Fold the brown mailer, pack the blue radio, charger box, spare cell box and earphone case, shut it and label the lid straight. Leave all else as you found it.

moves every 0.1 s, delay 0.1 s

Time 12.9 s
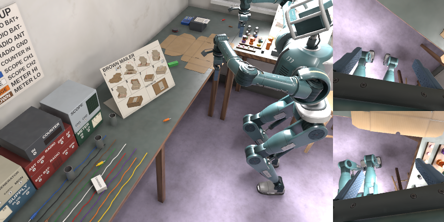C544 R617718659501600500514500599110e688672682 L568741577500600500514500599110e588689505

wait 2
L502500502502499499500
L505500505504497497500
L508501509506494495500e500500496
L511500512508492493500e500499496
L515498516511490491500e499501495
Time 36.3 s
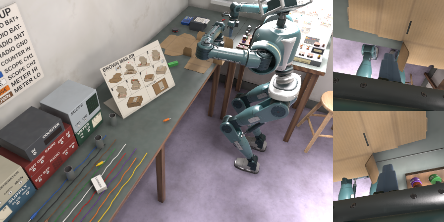C544 R617755718499600500545501589000e687715738 L576754640500600501548499588000e548698574

R498492550 L457492475
R487497550 L451497483
R480501549 L448501489
R479504548 L449504491
R481514542 L455514493e500506492
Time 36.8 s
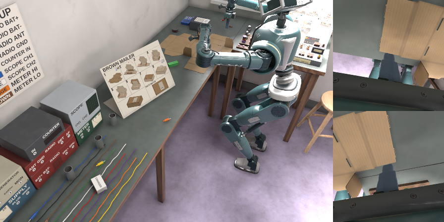C544 R613752744500600499545501589000e687713738 L552751630501600500548500588000e547698556

R484524533 L463523494500500501500e500507495
R490519519 L479518496
R496509506 L493507499
R499501500
hold
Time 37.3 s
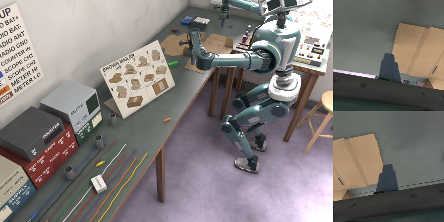C544 R608759755500600500545500589000e680717738 L539758627500600500548500588000e547701553

hold
hold
hold
R500500499
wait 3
R500512499 L501512499500499500500
R500523498e505503499 L502523499
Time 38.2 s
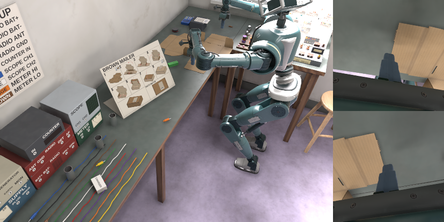C544 R607759755500600500545500589000e680717738 L540758627500600500548500588000e547701553

R501528497e505504499 L502529498500498500500
R501526497e504504499 L502528498
R500523498 L502524499
R499518498 L501518501
R497510495 L502510505
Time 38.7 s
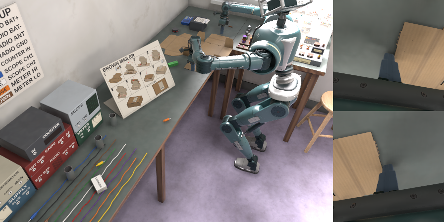C544 R608771754500600500545500589000e681719738 L541771627500600500546500589000e547707553

R496503492 L504503508
R496502492 L504501507
R496501495 L503500505
R496497495 L503496505
R497493495 L503492505
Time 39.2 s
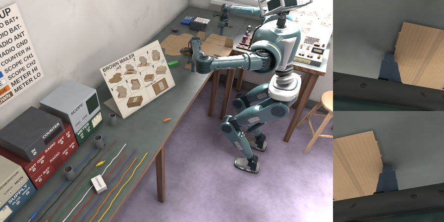C544 R607773753500600501546499589000e681720738 L541773628499600499546502589000e547708555

R497489494 L503488505
R496488493 L504487505
R495487493 L504486506
R495486492 L505485507
R494483489 L506483510
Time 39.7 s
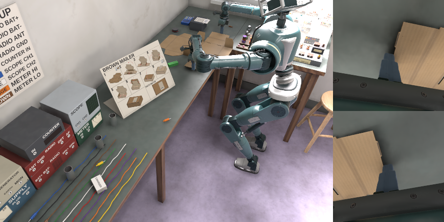C544 R607768752500600501546498589000e680719738 L541768629499600499546502589000e547706555

R493482486 L507482513
R491484483 L509483516
R490489480 L511487519
R488495476 L513494523e500496519
R486502473 L514501526e502498523
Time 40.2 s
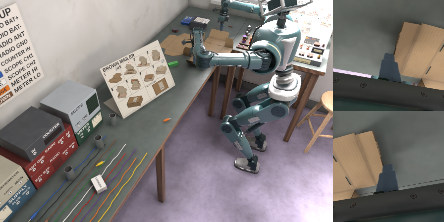C544 R604759746500600502546499589000e677717738 L545758635499600499546501589000e546702562

R486505474498500501500 L514504526502500499500e501500523
R487503475497500501500 L514502525502500498500
R487502476496500502500 L513502525504500498500
R487509476495500502500 L513509524505500497500
R488512479495500503500 L511513521505500497500
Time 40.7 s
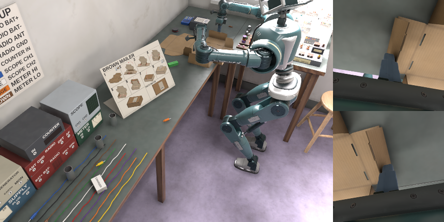C544 R598760734498600498546503589000e672718737 L551759647501600502546498589000e547702571

R490516481495500503500 L510516518506500497500
R492521485495500503500 L508520515506500497500
R494522489495500503500 L506521512505500498500
R497514494 L503515507
R499503499499500500500 L501504501500500500500
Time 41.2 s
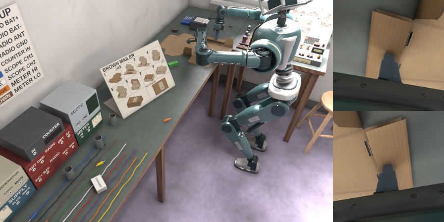C544 R593769725494599489545513588000e671723736 L556768656506599511545487588000e548709575

R503488506506500497500 L496487493495500503500
R508476515511500494500 L492475485489500505500e499477506
R514471527509500495500 L486472474490500505500e498476493
R518476534504500497500 L482476465e496482475
R519485536e518486504 L480486463499500501500
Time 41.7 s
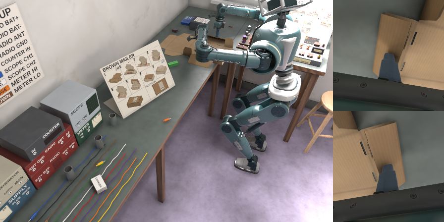C544 R597761732499600499545501589000e671720737 L552760648500600501546499589000e547702571

R517496531501500500500 L483497468
R510500520 L490501482
R504503507 L497502493
hold
hold
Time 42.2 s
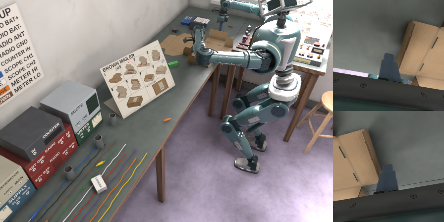C544 R602759743499600500545500589000e676717738 L546758638500600500546500589000e547700563

hold
R499512501 L500512501
R499524501 L501524501
R500531501 L501531501
R499529499 L502529503500499500500
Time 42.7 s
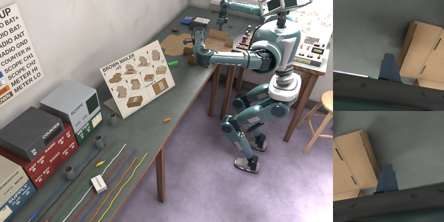C544 R602764743499600500545500589000e677719738 L547763638500600500546500589000e546703563

R496522493 L505522508
R493514487 L507515513
R492507486 L507507514
R494503488 L506503512
R496502492 L504501508
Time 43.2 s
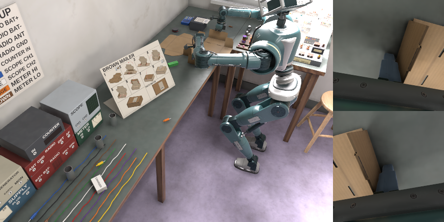C544 R600773739499600501546500589000e675723737 L549773643500600500545500589000e547708569

R498502496
R498498496 L502497503
R498493496 L502492503
R498489496 L502488504
R498488495 L502487504
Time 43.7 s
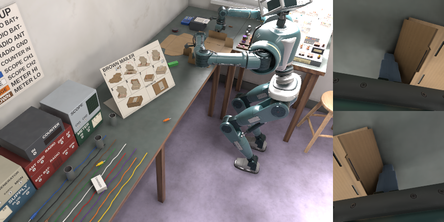C544 R599772738500600501546499589000e674722737 L550771644500600499545501589000e547707570

R497488495 L503488505
R496488494 L504488506
R495486492 L505486507
R494485489 L506484510
R493484486 L508484513
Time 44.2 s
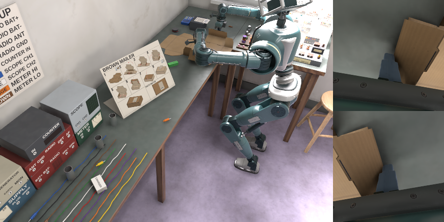C544 R599766737500600501546499589000e673721737 L550766645499600499545501589000e547705571

R492486483 L509485516
R490491480 L511490519
R489497479 L512496521
R492503483 L509502516
R497506494 L503505506
